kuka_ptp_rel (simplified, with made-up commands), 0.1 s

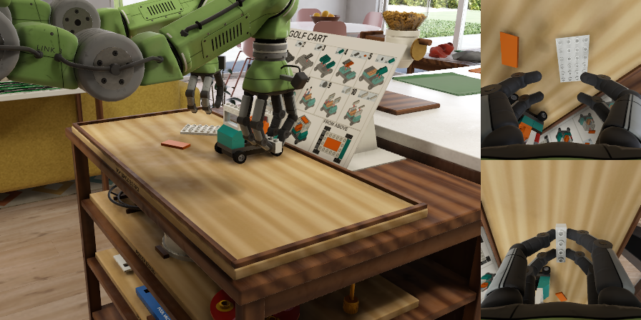R joints 0 -9 73 50 117 151 -69, 516 -202 117, 0 -1 -100, -99 -11 1, 9, tips 18 -12 146, 18 13 147, -18 12 146, -18 -13 146. L joints -3 11 62 28 135 128 0, 592 172 85, 0 0 -100, 74 68 0, 55, tips 18 35 135, 18 -36 135, -18 -35 135, -18 35 135. Torso joints 761. Base. Camera -14 -950 404, 50 80 -34, 85 -53 1

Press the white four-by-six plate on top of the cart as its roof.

R: PTP_REL {A1 -2.40, A2 4.20, A3 -2.47, A4 -1.60, A5 -0.21, A6 0.11, A7 2.94}
R: GRIP(0.0)
L: PTP_REL {A1 1.03, A2 0.07, A3 -2.54, A4 1.24, A5 1.68, A6 -2.71, A7 2.22}
L: GRIP(55.6)
